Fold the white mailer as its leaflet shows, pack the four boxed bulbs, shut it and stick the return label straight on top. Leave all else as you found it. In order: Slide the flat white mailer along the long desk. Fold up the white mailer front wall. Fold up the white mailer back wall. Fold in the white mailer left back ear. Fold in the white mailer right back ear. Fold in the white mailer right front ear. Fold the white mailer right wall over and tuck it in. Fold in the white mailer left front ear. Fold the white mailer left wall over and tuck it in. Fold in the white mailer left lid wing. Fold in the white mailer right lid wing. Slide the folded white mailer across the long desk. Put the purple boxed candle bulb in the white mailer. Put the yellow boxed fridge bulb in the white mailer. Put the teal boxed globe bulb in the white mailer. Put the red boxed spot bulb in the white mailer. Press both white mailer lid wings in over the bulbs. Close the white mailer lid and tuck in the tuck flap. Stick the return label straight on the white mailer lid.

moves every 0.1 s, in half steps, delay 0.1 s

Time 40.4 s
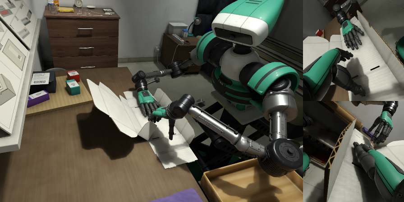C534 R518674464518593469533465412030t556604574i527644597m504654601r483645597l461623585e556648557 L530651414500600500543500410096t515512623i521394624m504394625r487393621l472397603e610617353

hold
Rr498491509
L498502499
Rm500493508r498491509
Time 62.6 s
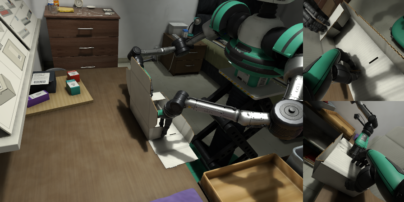C534 R508642464512594468538465414057t515511624i522582625m504583624r487583622l473585609e555607549 L529658413497598479540482410027t515466625i520454620m505394624r487393621l472397603e611590366

R503512499506500500500t500503500i499496500m501498501r500497500l500496500
R499516497517500507500t500509501i499491500m500492501r500492500l500490500
R498522495530498512500t500512501i499488500m500488501r500488500l500487500
R497528497537500515500t500503500i499488500r500488500l500487500
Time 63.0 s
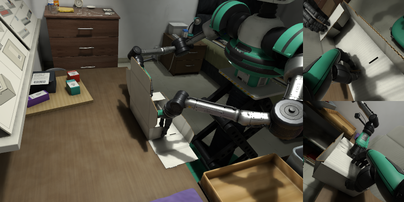C534 R508642463510596474540472413052t515514625i522581626m504582625r487578622l473578609e553606549 L529658413497598479540482410027t515466625i520454620m505394624r487393621l472397603e611590367

R498538499539502516500t500499499i499487499m500488500r500488500
R496548505533502513500i499486499m500488500r500494500l500495500
R492560510529502509500m500488500r500495500l500496500 Lm499502501
R489570517523502507500i499487500m500488500
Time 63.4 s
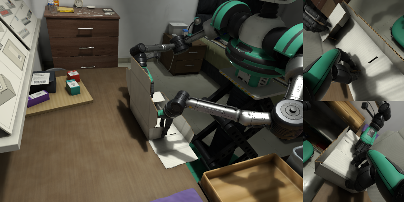C534 R509641462501600491542492410049t515513624i522577626m504577625r487566622l473568609e550603547 L529658412497598478540482410028t514466625i520454620m504392624r487393621l472397603e611590367

R487580521i499487500m500488500 Lm500504501
R486590525m500487500 Lt504482494
R489506500501500498500 L491506501501500498500
Rt500506500i499495499m500498499r500505500l500505500
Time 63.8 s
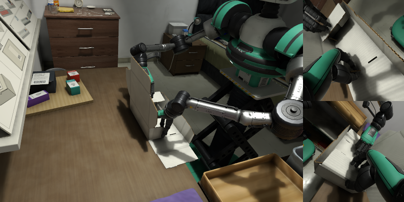C534 R509640462501600491543491410048t515513624i522575627m504576626r488564622l473565609e550603546 L530658412496598479540482410028t514466625i520454620m504392624r487393621l472397603e611590367

Rt500507500 L493504497
R500510500t500511500i500499499m500501499r500502500l500502500
Rr500497500l500497500
Rt500511499i500494499m500496500
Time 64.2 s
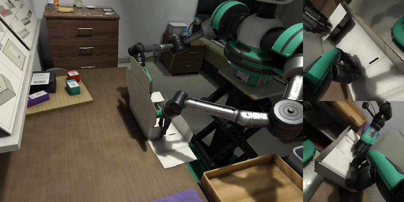C534 R508640462502600492543492410038t515517624i521570625m504570625r487567622l473568609e550603546 L528658413497598479540482410026t515466625i520454620m505395625r487393621l472397603e611590367

hold
R500508500494502498500t501509499i500496499m499500500r500500499l500500501
R500512504481502493500t500503499i500503500m500506500r500507500l500507501
R500514506473502487500t500496500i500512501m500512501r500515500l500516501
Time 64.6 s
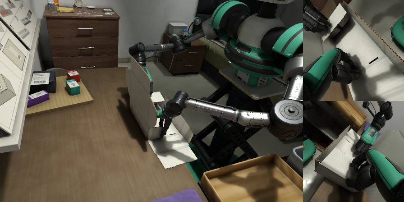C534 R507641463504599487542486410036t515518624i521568625m504570625r487566621l473568610e551604548 L528658413497598479540482410026t515466625i520454620m505395625r487393621l472397603e611590367

R501514507469502486500t500493500i500515500m500513500l500514500
R501512507469502486500t501493500i500513500r500512500l500511499
R499506508469502486500t501495500i500507500m500504500l500506499
R499502508469500486500t500498500i500502500m500502500
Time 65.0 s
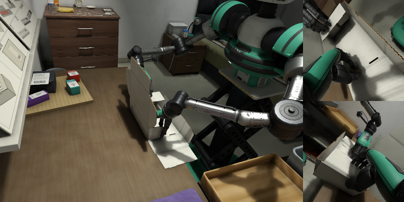C534 R508642464513593465539462416058t515510624i521584625m504583625r487582622l473584610e555608549 L528658413497598479540482410026t515466625i520454620m505394625r487393621l472397603e611590366

R499502508469500486500i500499500l500501500
R499500508469500486500t500501500
R499500508469500486500t500502500
R498500506475500488500
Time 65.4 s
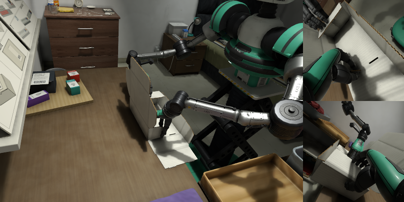C534 R508641465522582447535443426060t515509624i521583625m504584625r487583622l473585609e558611547 L528658413497598479540482410026t515466625i520454620m505395625r487393621l472397603e611590366

Rt501503500
hold
R501502498500500500500m500499500
hold
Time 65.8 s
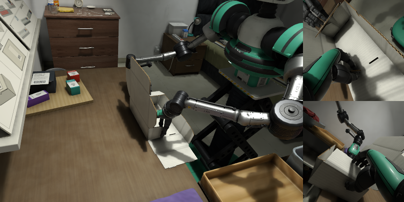C534 R508641466525576440533435431059t515510624i521583625m504584625r487583622l473585609e559612546 L528658413497598479540482410026t515466625i520454620m505395625r487393621l472397603e611590367

Rt501503501
hold
R501506498506500502500
R502514494515500506500
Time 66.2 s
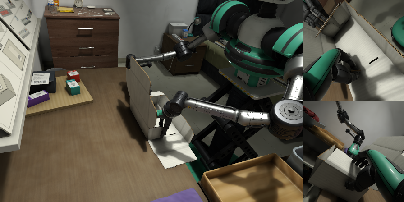C534 R508641466524577441533436430057t515511625i521583625m504583625r487583622l473585609e558612546 L528658413497598479540482410026t515466625i520454620m505395625r487393621l472397603e611590367

R503522493520500508500e494490510
R502526494519500507500
R501528496515500506500
R502530494512500507500t500500499m500499501
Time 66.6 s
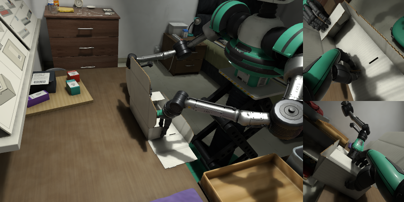C534 R508645465520585451536447423056t515512625i521583625m504584625r487583622l473585609e557610547 L528658413497598479540482410026t515466625i520454620m505395625r487393621l472397603e611590367

R502528494511500504500t500499499
R501524498
Rm500495501
Ri500496501m500494501
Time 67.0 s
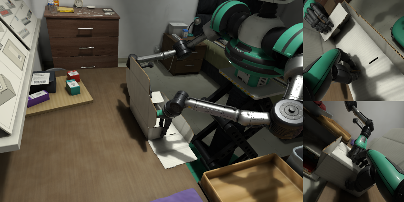C534 R508647465518587454537450421060t515511624i521586625m504587625r487583622l473585609e557610547 L529658413497598479540482410026t515466625i520454620m505395625r487393621l472397603e611590367

Rm500493501
Rt500501500i500498500m500499500l500497500
R503518499504500500500t500508500i500495500m500498500r500499500 L501508498498500499500
R502518501503500499500 L501510496
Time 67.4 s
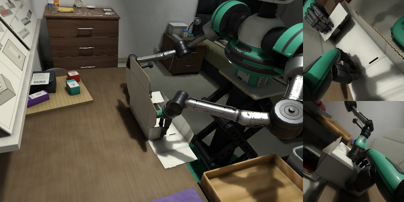C534 R508648465519586453537450422059t515513624i521586625m504588625r487584622l473583610e557610547 L528658413496598479540482410026t515466625i520454620m505395625r487393621l472397603e611590367

R499516502500500500500 L503512497
R499516502t500504500 L503514497
R499514502i500493500m500496500 L503514497497498497500
R500514500504500500500
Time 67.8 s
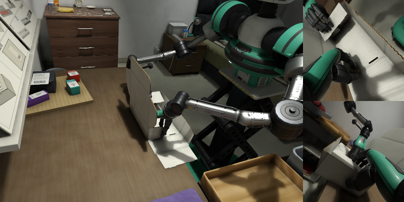C534 R508648465519585451537448423057t515516624i521587625m504589625r487584622l473582610e557611547 L529658412496598479541482410027t514466625i520454620m505394624r487393621l472397603e612590366

R500514500
hold
hold
hold
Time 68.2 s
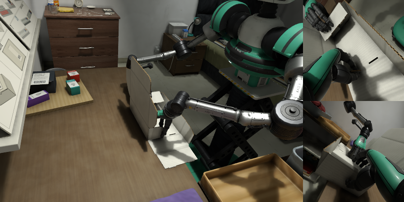C534 R508648465519585452536448423057t515515624i521587625m504588625r487584622l473582610e557611547 L529658412496598479541483410027t514466625i520454620m505394624r487393621l472397603e612590366

R507508499510512506500t500502500i500496500m500498500r500499500 L501514496493500495500
R514502497517522511500t500501500i500499500m500499500r500499500 L501514496488500493500
R517500500513528512500t500499500i500502500m500501500r500501500l500501500
R517500505504530510500t501498500i500503500m500502500r500502500l500502500
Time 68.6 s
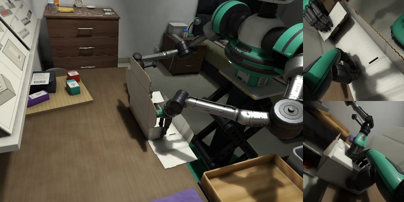C534 R510647465507589456528455415058t515515624i521587625m503589625r487584622l473582610e563612555 L528658413497597476540480411026t515466625i520454620m505395624r487393621l472397603e610589367

R516500509506532511500t501498500i500503500m500503500r500503500l500503500
R515498510511534511500t501497500i500502500m500503500r500503500l500501500 Lm499501501
R515498510515534510500t500488500i501507500m500507500r500508500l500507499
R516498509515534510500t500483500i501512500m501513500r500512500l500511497
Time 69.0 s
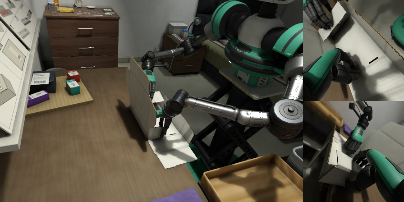C534 R513646468488593464507465407074t515507625i521595625m503597625r487591622l472589609e571611566 L528658413497597476540480411027t515466625i520454620m505394623r487393621l472397603e611589367

R517498507516536509500t500480499i501516498m501516499r500515500l500514495
R517498507516536509500t500485499i500512498m501514499r500513500l500510495
R517496505515534506500t500491498i500505498m501507499l500508496
R520496504513534505500i500499500m500499500l499506497
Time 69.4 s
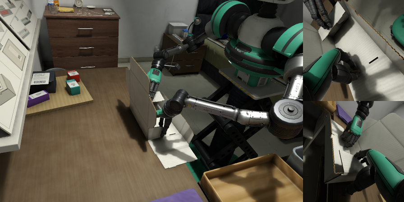C534 R517645470476595479483474405096t515488623i521610622m504612624r487606622l473601604e576608573 L528658413497597476540480411027t515466625i520454620m505394623r487393621l472397603e611589367

R518498503511532504500i500496501m500495501
R516498502511530504500i500494502m500495501
R516500504509528504500i500492503m500495501
R516502504507528503500i500491504m500495501
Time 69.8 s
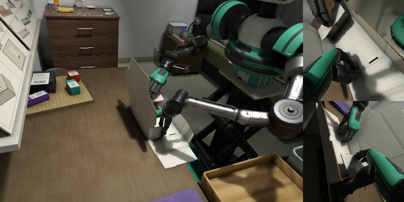C534 R520645471470595490465479409096t515488622i521607623m504609625r487607622l472604602e584614570 L528658413497597476540480411027t515466625i520454620m505394623r487393621l472397603e611589367

R514502501507526503500i500490503
R514502501506522500500i500490503m500496501
R512504503506520500500i500491502m500498500
R513506501506520502500i500492502m500501500
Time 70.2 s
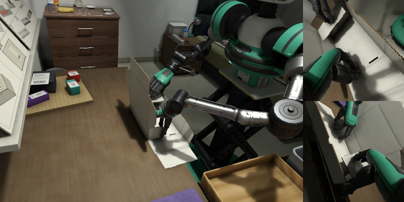C534 R523644471467594498450481416096t515488622i521602625m504605626r487607622l472604602e591619565 L528658413497597476540480411027t515466625i520454620m505394623r487393621l472397603e611589367

R512506496504522501500
R511506494504524501500
R509504493504524501500i500492502
R509504493504520501500
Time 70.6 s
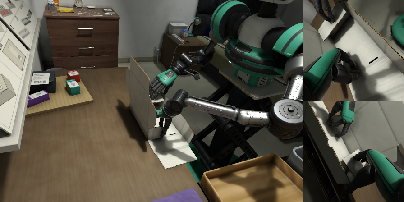C534 R526644470466594505436480426096t515488623i521600626m504606626r487607622l472604602e597624558 L528658413497597476540480411027t515466625i520454620m505394623r487393621l472397603e611589367

R506506496502512501500
R501506498503504499500i500494501
hold
Ri500495501
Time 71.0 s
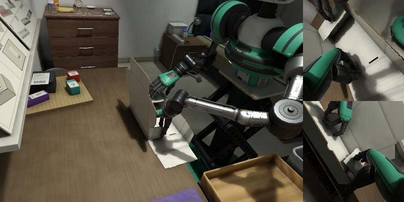C534 R526644470465593507432480429096t515488623i521598626m504606626r487607622l472604602e599625555 L528658413497597476540480411027t515466625i520454620m505394623r487393621l472397603e611589367

hold
hold
hold
hold
hold
Ri500496501
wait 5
Ri501497500
hold
hold
Ri500496501
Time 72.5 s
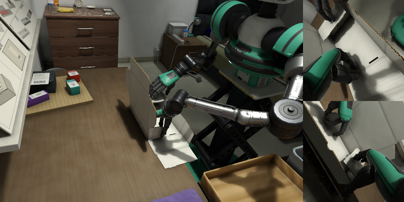C534 R526644470465593507432480429096t515488623i521599626m504606626r487607622l472604602e599625555 L528658413497597476540480411027t515466625i520454620m505394623r487393621l472397603e611589367

hold
Ri500494502
hold
Ri500493501
Ri500494501
hold
Ri500494501
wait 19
R498506499t500509502i500493501m500496500r500495500l500496502
R497508497501500498500t500514502i500491500m500490500r500489500l500492504
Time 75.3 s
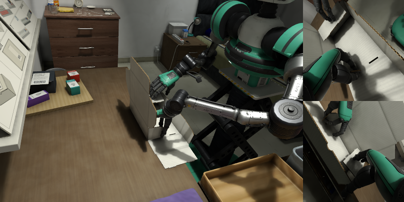C534 R526644470465593507432480429093t515492624i521597626m504604626r487604622l472602604e599625555 L528658413497597476540480411027t515466625i520454620m505394623r487393621l472397603e611589367

R497508497t500514501i500490499m500489499r500489499l500492504
R497508497503498499500m500489499r500490499
R496508499503496499500t500505500i500496500m500490500r500496500l501494503
R494508498501494498500t500501498i500495500m500494500r500494500l501494502
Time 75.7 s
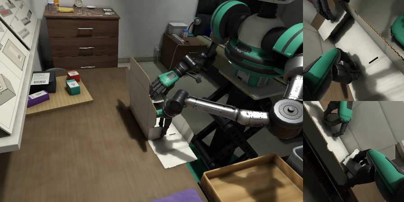C534 R526644469465593506433479429072t516505626i520591625m504593625r487592621l472593608e599626555 L529658413497597476540480411027t515466625i520454620m505394623r487393621l472397603e611589367

Rt499501498m500495500
R496510499501496498500m500495500l500498501
R495510496501494498500t500504500i500496500m500498500r500496500l500497501
R495508496503494499500t500513500i500492500m500496500
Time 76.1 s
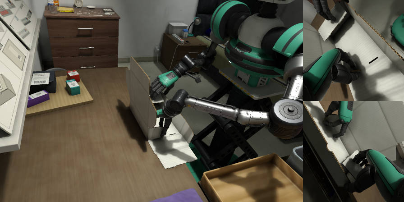C534 R525645468464593504435478427071t515504624i520589625m503591625r487587621l473589609e598625556 L529658413497597476540479411027t515466625i520454620m505394623r487393621l472397603e610589367

R494508498503494499500t501521499i500489500m501495500
R494508498501492498500t500519500i500491501
R493508495t500516499i501491500m500495500r500497500l499497500
R493508495501494498500t501510500i501494501m500497501r500496500l499496500
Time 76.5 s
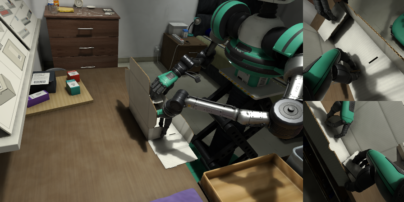C534 R525645468464593503438478425064t515508624i520585625m504588625r487585621l473586610e597624557 L528658412497597476541479411027t515466625i520454620m504394623r487393621l472397603e611589367

Rt501507500i501496500
R495508496t501506500i501498500m500499500
Rt500505500i501499500
Rt500504500i501500500m500501500
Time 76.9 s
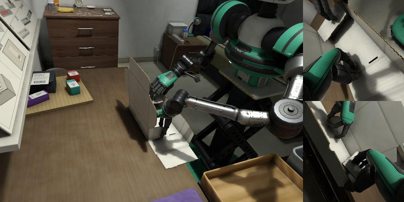C534 R525645468464593502439478424064t515506624i521584625m504587625r487582621l472583610e597624558 L528658412497597476541479411027t515466625i520454620m504394623r487393621l472397603e611589367

Rt500503500i500501500
hold
R496508499500500500500t500503500
R500504500493500508500
R505500504483498515500t500502500
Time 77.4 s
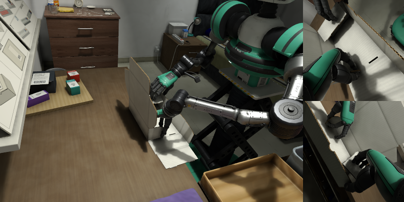C534 R525645468462592500439475425066t515505624i520585625m503588625r487582621l472583610e599624559 L528658412497597476541479411027t515466625i520454620m504394623r487393621l472397603e611589367

R506496507479496515500
R504492506478494513500
R501490507477494510500t500502500r500499500l500501500
R500490506475498509500
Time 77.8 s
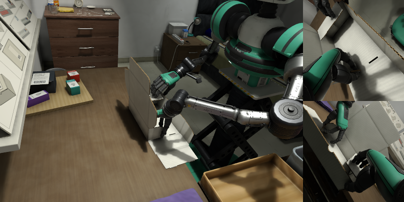C534 R526643469453587483445456429065t515506624i520585625m504588625r487582621l472583610e606620566 L528658412497597476541479411027t515466625i520454620m504394623r487393621l472397603e611589367

R500492506475502509500l500499500
R500492506477504510500
R498494506479506509500
R495496507480508507500
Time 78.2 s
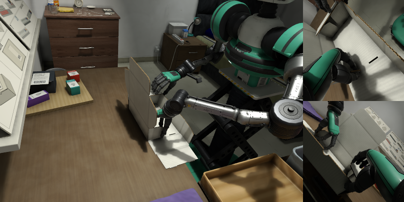C534 R526640470445578469447439441065t515507624i521585625m504588625r487581621l472582610e617619566 L528658412497597476541479411027t515466625i520454620m504394623r487393621l472397603e611589367

R492498503486506507500
R490500498493504506500
hold
hold
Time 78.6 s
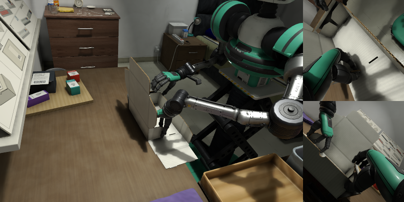C534 R525640470442574466448434446064t515507624i521585625m504588625r487581621l472582610e622620562 L528658412497597476541479411027t515466625i520454620m504394623r487393621l472397603e611589367

hold
hold
hold
R496502499
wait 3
R494502498500494489500
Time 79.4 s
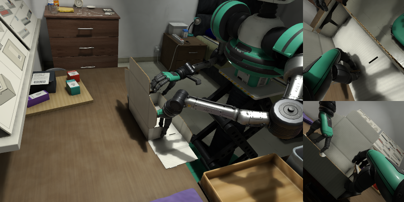C534 R525640470442574466448434446064t515507624i521585625m504588625r487581621l472582610e622620562 L528658412497597476541479411027t515466625i520454620m504394623r487393621l472397603e611589367

R493504497499486480500
R491504496500482478500
R490504498501482477500
R493504497499484476500
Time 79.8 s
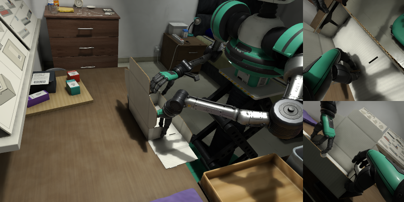C534 R524641469456581461445441440064t515507624i521585625m504588625r487581621l472582610e604615574 L528658413497597476541479411026t515466625i520454620m504394623r487393621l472397603e611589367

R493504497499484476500
R491504496501482477500
R491502496501482477500
R491502496499484476500
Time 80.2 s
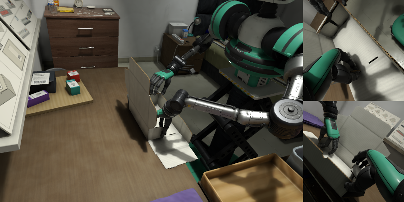C534 R523641469476587457444451433064t515507624i521585625m504588625r487581621l472582610e586605581 L528658412497597476541479411027t515466625i520454620m504394623r487393621l472397603e611589367

R493504497498484478500
R494502500500490485500
hold
hold
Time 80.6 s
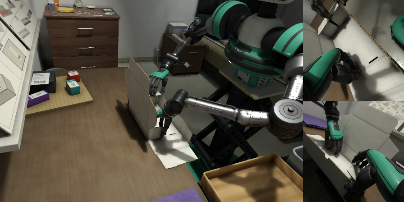C534 R523642469491589455443459429064t516507624i521585625m504588625r487581621l472582610e576597583 L528658412497597476541479411026t515466625i520454620m504394623r487393621l472397603e611589367

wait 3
R499500497
hold
hold
R502500494496488499500
R505500493493478497500
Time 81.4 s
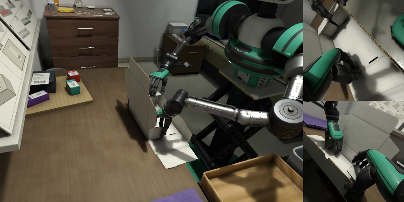C534 R523642468492589455444458428064t515507624i521585625m504588625r487581621l472582610e574595583 L528658412497597476541479411026t515466625i520454620m504394623r487393621l472397603e611589367

R501502498494476498500
R501502498500478500500
R500502496508480501500
R503502493514480503500
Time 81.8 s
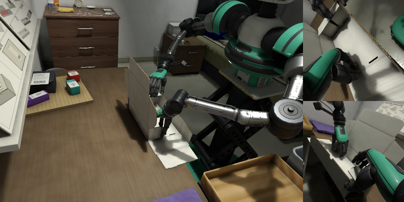C534 R524642468500588452457457421064t516507624i521585625m504588625r487581621l472582610e564584583 L528658412497597476541479411027t515466625i520454620m504394623r487393621l472397603e611589367

R506504491517480505500
R504504491519482506500
R504506491521484506500
R503506493521486506500
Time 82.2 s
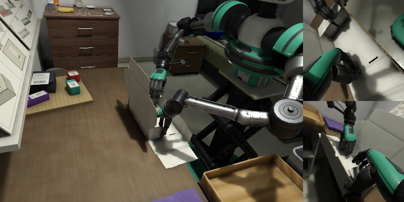C534 R525643467502594465470467410064t516507624i521585625m504588625r487581621l472582610e561586580 L528658412497597476541479411027t515466625i520454620m504394623r487393621l472397603e611589367

R503506493521486506500
R503506493521486506500
R503508493523492507500
R501508492525498508500l500501500
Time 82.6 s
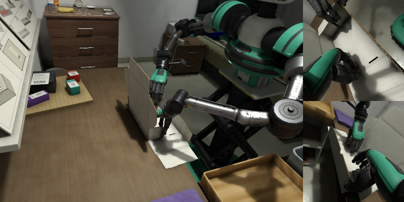C534 R526644466500598481481481404064t516507624i521585625m504588625r487581621l472583610e557587575 L528658412497597476541479411027t515466625i520454620m504394623r487393621l472397603e611589367

R499508491525500508500t499499500i500503500r500507500l500506500
R499506493523502507500t499498500l501504500
R500504496515502506500r500506500
Rl500502499
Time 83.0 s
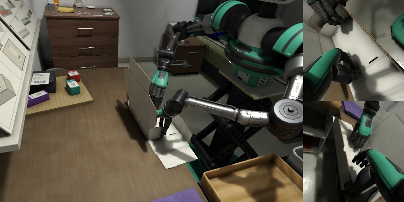C534 R527646465495600498480497402066t515506624i521587625m504588625r487587621l473587610e554590570 L528658412497597476541479411027t515466625i520454620m504394623r487393621l472397603e611589367

hold
hold
R498500499l500501500
R500500500
R506498502
